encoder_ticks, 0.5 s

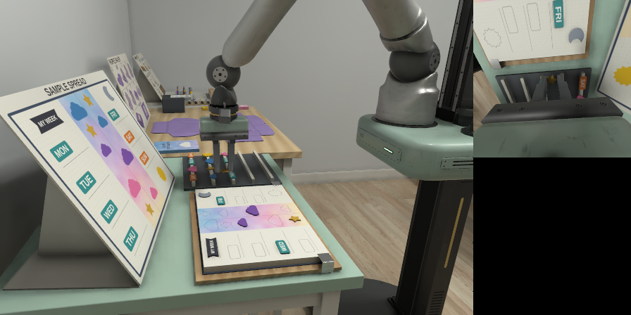R joints -28 45 -25 106 30 36 72, 539 76 61, 0 0 -100, 100 4 0, 21. Torso joints 538. Base. Camera 602 855 356, -11 -94 -33, -99 12 1
1725,2555,1759,3255,2392,2461,2870,21,538,0,0,2048

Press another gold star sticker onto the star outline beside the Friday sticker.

1620,2631,1749,3094,2385,2548,3026,17,538,0,0,2048
